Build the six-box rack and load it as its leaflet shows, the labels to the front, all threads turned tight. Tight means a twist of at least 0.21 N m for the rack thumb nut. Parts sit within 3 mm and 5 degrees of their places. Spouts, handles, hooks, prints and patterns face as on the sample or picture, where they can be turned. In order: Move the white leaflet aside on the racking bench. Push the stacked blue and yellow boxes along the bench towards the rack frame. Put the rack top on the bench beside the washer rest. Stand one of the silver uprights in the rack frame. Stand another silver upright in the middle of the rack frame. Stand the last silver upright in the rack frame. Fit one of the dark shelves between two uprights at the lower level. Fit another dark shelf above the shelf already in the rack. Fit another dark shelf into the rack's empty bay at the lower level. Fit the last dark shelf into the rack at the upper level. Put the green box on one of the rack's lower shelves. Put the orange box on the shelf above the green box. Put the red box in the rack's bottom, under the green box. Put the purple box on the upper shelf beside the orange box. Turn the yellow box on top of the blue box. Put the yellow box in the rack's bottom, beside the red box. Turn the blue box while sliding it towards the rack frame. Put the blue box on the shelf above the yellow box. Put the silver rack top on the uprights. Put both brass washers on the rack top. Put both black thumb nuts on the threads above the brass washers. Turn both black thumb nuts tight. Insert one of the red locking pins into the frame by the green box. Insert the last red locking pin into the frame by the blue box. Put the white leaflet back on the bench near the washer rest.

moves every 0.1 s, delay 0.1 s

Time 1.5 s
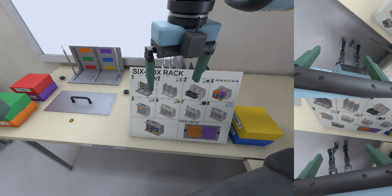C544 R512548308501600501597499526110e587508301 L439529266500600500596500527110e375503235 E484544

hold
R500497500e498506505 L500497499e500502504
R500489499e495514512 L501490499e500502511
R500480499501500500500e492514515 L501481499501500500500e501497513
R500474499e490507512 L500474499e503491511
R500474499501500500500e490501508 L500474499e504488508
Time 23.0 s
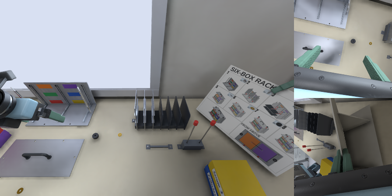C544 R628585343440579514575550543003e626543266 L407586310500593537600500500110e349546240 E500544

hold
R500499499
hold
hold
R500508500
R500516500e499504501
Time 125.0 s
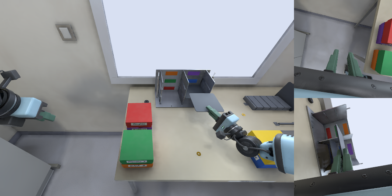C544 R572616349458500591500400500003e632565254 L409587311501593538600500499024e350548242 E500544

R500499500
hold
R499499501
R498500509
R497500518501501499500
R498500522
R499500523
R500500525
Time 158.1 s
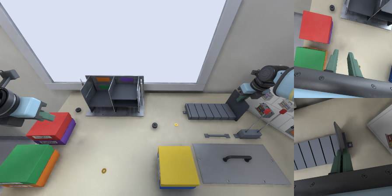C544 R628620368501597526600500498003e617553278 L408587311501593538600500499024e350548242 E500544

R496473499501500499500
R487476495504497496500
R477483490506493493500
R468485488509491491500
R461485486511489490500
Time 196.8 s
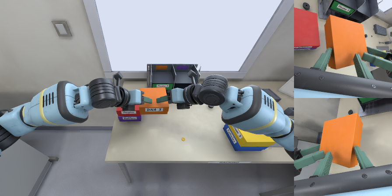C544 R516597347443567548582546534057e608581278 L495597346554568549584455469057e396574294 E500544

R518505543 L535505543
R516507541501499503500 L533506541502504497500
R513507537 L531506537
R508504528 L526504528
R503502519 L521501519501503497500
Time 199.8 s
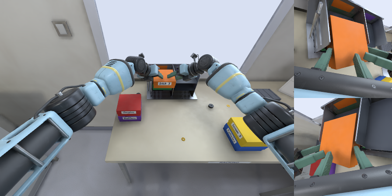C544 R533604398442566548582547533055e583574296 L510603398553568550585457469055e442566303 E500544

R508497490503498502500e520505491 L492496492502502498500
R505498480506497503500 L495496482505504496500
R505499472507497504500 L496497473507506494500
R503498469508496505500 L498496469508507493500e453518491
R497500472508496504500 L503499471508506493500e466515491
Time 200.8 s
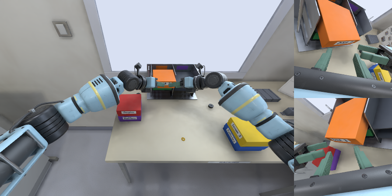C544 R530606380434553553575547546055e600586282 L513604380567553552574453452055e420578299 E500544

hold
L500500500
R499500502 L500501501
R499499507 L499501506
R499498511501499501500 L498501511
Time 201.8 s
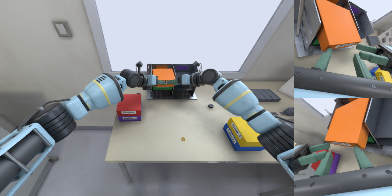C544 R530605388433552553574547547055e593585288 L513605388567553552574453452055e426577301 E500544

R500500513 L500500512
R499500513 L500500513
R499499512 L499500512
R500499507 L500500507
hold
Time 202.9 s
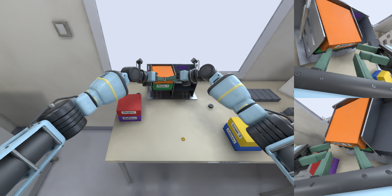C544 R530605396433552553574547547055e586582292 L513605395567552552574453452055e435574302 E500544

R500499507 L500500507
hold
R500500501
hold
hold
R503499491 L497497491
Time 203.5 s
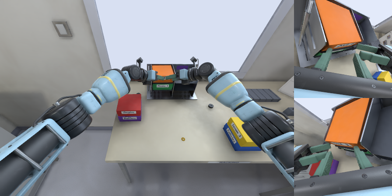C544 R530605398433552553574547547055e584581294 L513604397567552552574453452055e438573302 E500544

R504497481 L493495480e461505500
R498496471e530508484 L483496470499499500500e448505497
R487497465498500499500 L475498465498499500500
R476499465497500499500 L467500466497499501500
R467505467497501498500 L461504468496499501500
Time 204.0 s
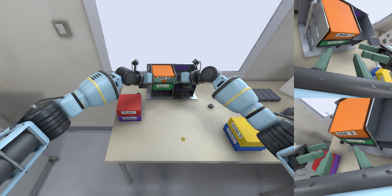C543 R527603385434554553575547546055e596584286 L504603384566554552575453454055e412576299 E500544

R464505470497501498500 L458504470496499501500
R463504470496501499500 L458504470497499501500
R463505469496500499500 L459504470497498502500e456498478
R463504470497500498500 L459504470496498502500e458495477
R463504470497501498500 L458504470496499501500e460495474
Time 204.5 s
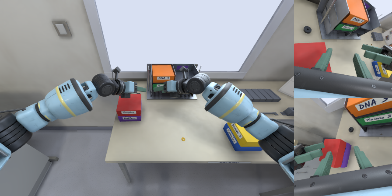C544 R507606368436559550577548542055e594588285 L482605367563559551578452460055e387577288 E500544

R463505469496501498500 L457506470496499501500e461496471
R464504470496501499500 L458504471497498502500e464493470
R463504470497501499500 L459504470496498502500
R464503471497501498500 L460503471496499501500
R467504472497500498500 L461504472497499501500
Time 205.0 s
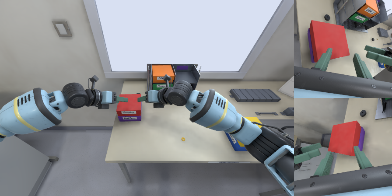C544 R487608352439563547579548538055e583592287 L459608351559564549580452466055e368573271 E500544

R473503478497500499500 L469504478498499501500
R481502484 L478503484498499501500
R490501492 L489501492
L496500498
R500501500 L500500500
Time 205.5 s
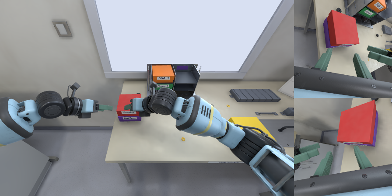C543 R476609343440566546580548536055e577595288 L447609342558566548582452468055e361570262 E500544

hold
hold
B508496500
B521490500
B533484500
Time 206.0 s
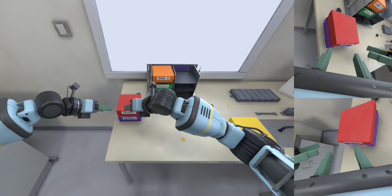C543 R476609343440566546580548536055e579595291 L447609343558566548581452468055e362570265 E500544

R502502505499500500500 B538482501
R501501503 B534484501
B520491500
hold
hold
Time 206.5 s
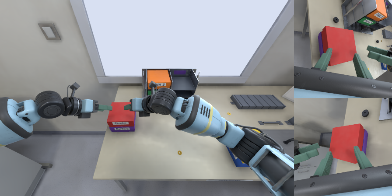C544 R476610343440566545580549535055e576594286 L447610342558567547582452469055e360570260 E500544

hold
hold
hold
hold
hold
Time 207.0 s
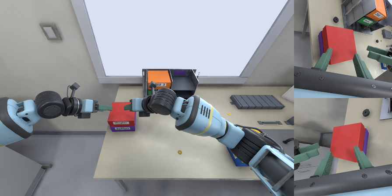C544 R476610343440566545580548536055e577594288 L447609342558566548582452468055e360570262 E500544

R499511501 L501511500
R498524503 L503524502
R497534504 L505533502500501500500
R496533504500501500500 L506532502
R493524501 L507524501
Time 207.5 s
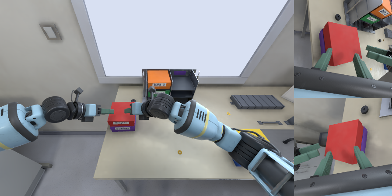C544 R475620344440566545580548535055e575600285 L449620343558566547581452468055e363576263 E500544

R491511500 L509511500
R490503500 L510503500
R490502499 L511501500
R490502499
L510501499
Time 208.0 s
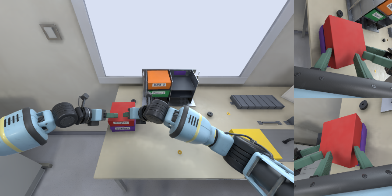C543 R472625345442567547582547534056e572601285 L451624344556567549583453469057e365578265 E500544

hold
hold
R492493499 L510493499
R494486500 L511486500
R502482503e507490506 L519483504
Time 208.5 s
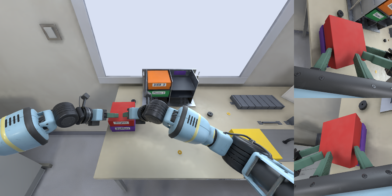C544 R473624345443568547582546533057e572600285 L451623344555568548583454469057e365577265 E500544

R511485505 L528486506
R517489508501498503500 L534490509501503498500e518504521
R518492509 L535493510e520505522
R514494507 L531495508e518506518
R508496504 L525497505e514506513
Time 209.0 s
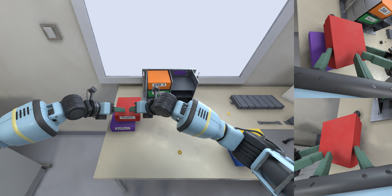C544 R483619350443568547582546533057e581596286 L462618348555568549583454469057e373579274 E500544

R500495501 L517496502
hold
hold
L509498498
B499499500
B498498500
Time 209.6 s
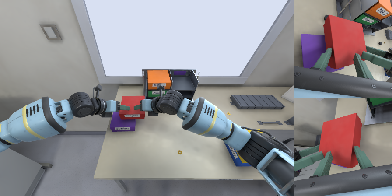C544 R487619351443567547582546533057e583595285 L465618350555568549583454469057e375580275 E500544

B497497500
B496495500
B495494500
B495493500
B495492500
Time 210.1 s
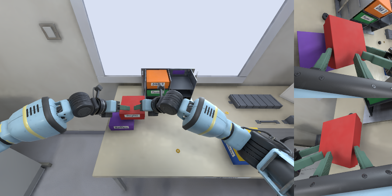C544 R486619351443567547582546533057e583595286 L465618350555568549583454469057e374580275 E500544

B494492500
B494492500
R492497497 B494493500
B494493500
B495494500
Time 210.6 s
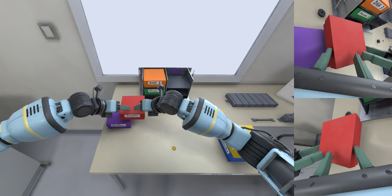C544 R487619351443567547582546533057e583595286 L465618350555568549583454469057e375580275 E500544

B497495500
B498496500
B498498500
hold
hold
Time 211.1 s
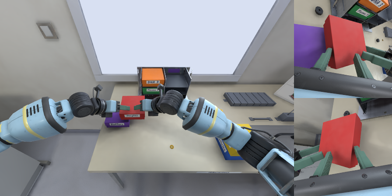C544 R486619351443567547582546533057e582595286 L465618350555568549583454469057e374580275 E500544

hold
hold
hold
hold
R500498501 L517498502501503497500
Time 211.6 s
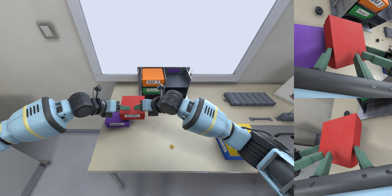C544 R487619351443567547582546533057e583595286 L465618350555568549583454469057e374580275 E500544

R509499505501498503500 L527499506
R520502510501499503500 L537502510501503497500
R526506512 L543506513501503497500
R529512514501498503500 L547513514
R528518514 L546519514501503497500
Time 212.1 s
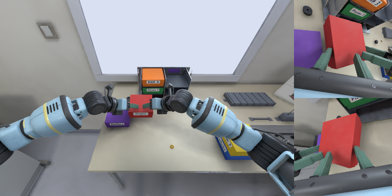C544 R501623357444567548583546533057e591594282 L480622356556567549583454467057e387585284 E500544

R524522512501499503500 L542522511
R519522510 L537522509501503498500
R512517507 L530518506e526508508
R506511504 L524512503e519505506
R498504501 L517505501501502497500e511503503
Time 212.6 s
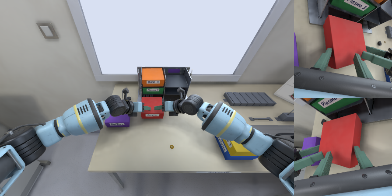C544 R515634363444567549583546533056e597596278 L493633362556567549583455466057e402590288 E500544

R493500499501498502500
hold
hold
R490496506500498503500 L509496505500503497500
R490495513499498503500e489494511 L508496513499503497500
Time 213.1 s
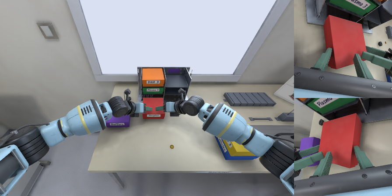C543 R516635364444567549583545532056e596596278 L494634364557566549582454466057e403590289 E500544

R490495517e487493513 L508496517499503498500
R490496517 L509497516
R490497520 L509497519
R490495525 L509496524
R490496529 L510497528
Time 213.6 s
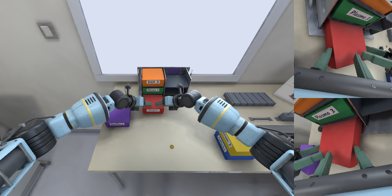C543 R515634376444567549583546532056e589592285 L494633375557567548582454466057e410587294 E500544

R490497529 L510499528
R490498525 L510499524
R490498520 L510499518
R490498511 L510499509
R490498503 L510499501
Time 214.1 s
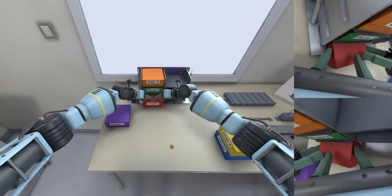C544 R516635388444567549583546532056e578589291 L494634387557567548582454466057e422585297 E500544

R490498499 L510499497
hold
hold
R490498498500498503500 L510499497
R491498498 L509500497
R495499499500499501500 L504500498500501499500
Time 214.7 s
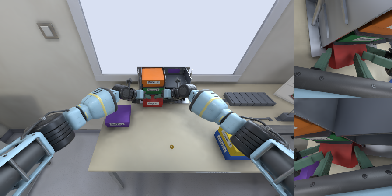C544 R516636388444567549583546532056e577590291 L494635388557566548582454466056e422585297 E500544

R501499499500500500500 L498499498
R505498499 L494499499499501499500
R508497498 L491497498500500500500
R508497491503498502500 L493496491501500499500
R505498481506497504500e527509485 L496496482502501498500
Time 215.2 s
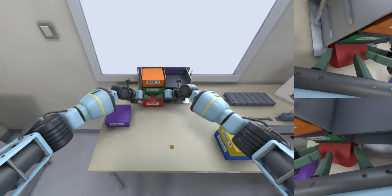C544 R518635387444567549583546532055e581591289 L491634387557566548582454466055e417586296 E500544

R504498472507496505500e533513478 L497496474503502498500e467504490
R503497469508495506500e532514475 L499495470504502498500e468504489
R497501471508495505500 L505500473504502498500e479507489
R490504477506496504500 L512503479
R485507487503498503500 L516507488
